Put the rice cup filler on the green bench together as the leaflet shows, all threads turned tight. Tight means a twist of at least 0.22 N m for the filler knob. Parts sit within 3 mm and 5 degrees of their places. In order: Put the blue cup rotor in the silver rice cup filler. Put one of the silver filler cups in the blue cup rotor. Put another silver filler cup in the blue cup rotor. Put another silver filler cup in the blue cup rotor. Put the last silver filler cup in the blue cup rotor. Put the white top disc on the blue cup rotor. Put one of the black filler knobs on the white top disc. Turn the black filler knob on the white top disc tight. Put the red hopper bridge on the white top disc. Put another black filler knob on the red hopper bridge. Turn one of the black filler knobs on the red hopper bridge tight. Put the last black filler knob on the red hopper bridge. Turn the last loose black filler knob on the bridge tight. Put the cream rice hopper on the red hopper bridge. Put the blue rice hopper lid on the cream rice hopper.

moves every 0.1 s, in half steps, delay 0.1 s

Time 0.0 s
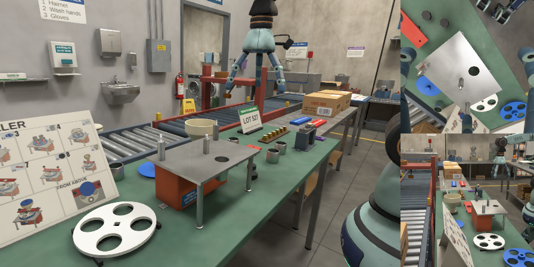C517 R543518423499600500469500405142t500418647i571541647m429541647e612445370

hold
R500494500
R500480500e500482500
R498464501e500462500
R496450501e500452500
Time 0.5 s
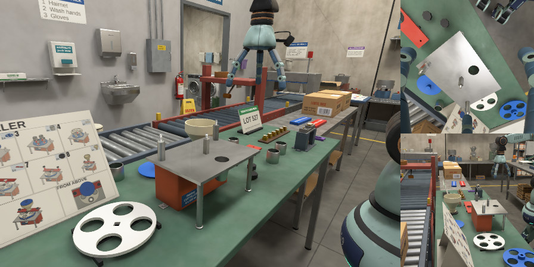C517 R544515423499600500469500405142t500418647i571541647m429541647e612444370

R496450501500500500500e502454499
R500452500e502454499
R500456500e501452502
R499464503e501452502
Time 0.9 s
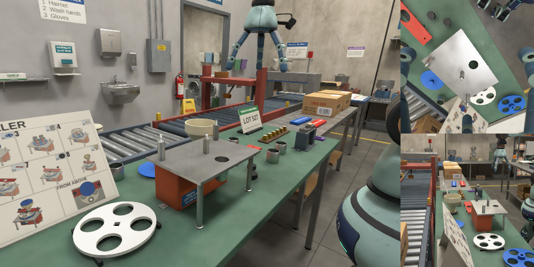C517 R543504423499600500469500405142t500418647i571541647m429541647e612433370

R501476502e501454502
R502492499e501470502
hold
hold
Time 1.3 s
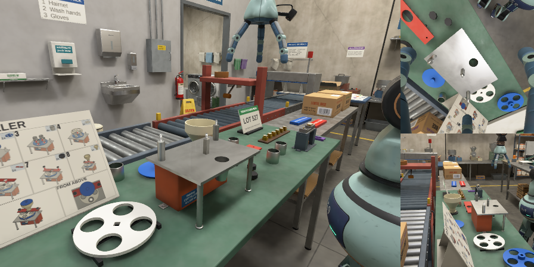C517 R543500424499600500469500405142t500418647i571541647m429541647e612424371

R508496497500500500500
hold
hold
B507502496
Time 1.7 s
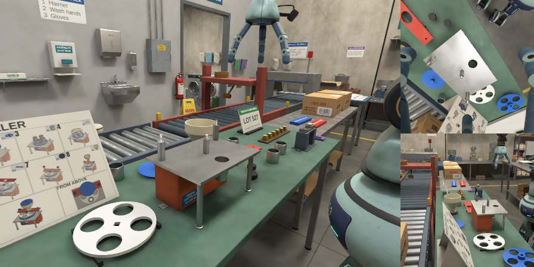C517 R544500423499600500469500405142t500418647i571541647m429541647e612425371

B520506489
B535510481
B547512474
B553514471
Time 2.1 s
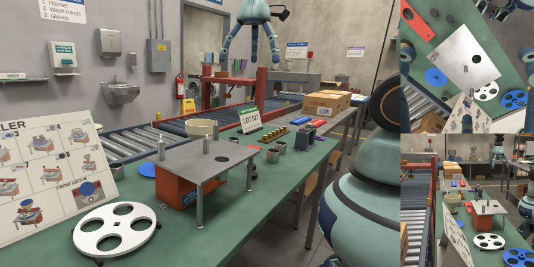C517 R536499426499600500466499406142t500418647i571541647m429541647e604425371

B554514470
B549513472
B540511477
B528508484
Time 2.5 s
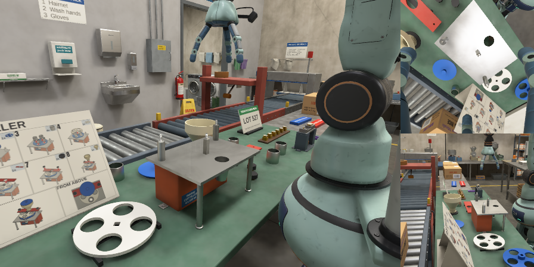C517 R516500435500600500457499409142t500418647i571541647m429541647e580425374

B513504493
hold
hold
hold
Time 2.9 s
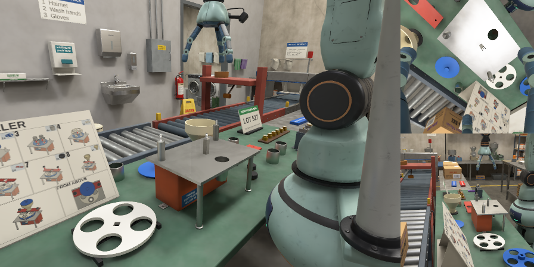C517 R512500437500600500456499410142t500418647i571541647m429541647e572425375

hold
hold
hold
hold
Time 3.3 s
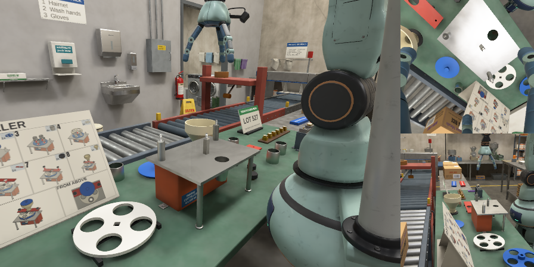C517 R512500437499600500456500410142t500418647i571541647m429541647e573425375

hold
hold
R492504488t500503500i497498500m503498500
R484510472t500512500i490494500m510494500
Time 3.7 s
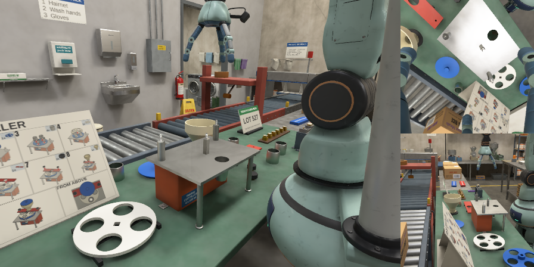C517 R512500437499600500456500410142t500418647i571541647m429541647e573425375

R473522454500498500500i490494500m510494500
R464534438t500510500i491495500m509495500
R456544428500498500500t500507499i491495499m509495499
R453550421500496500500t500506500i491495500m509495500
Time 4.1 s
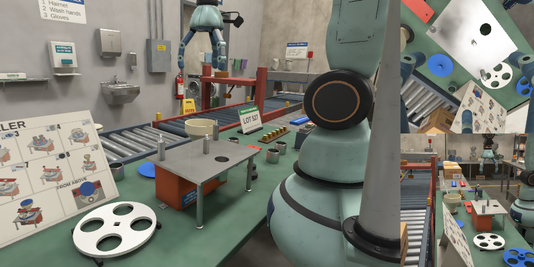C517 R506506425500600500457500410121t500431647i559534647m441534647e574425375

R453552419499496503500t500505500i490495500m510495500
R453554419499496503500t500506500i490494500m510494500
R453556419498496501500t500507500i490494500m510494500
R451556420498494501500t500508500i490494500m510494500
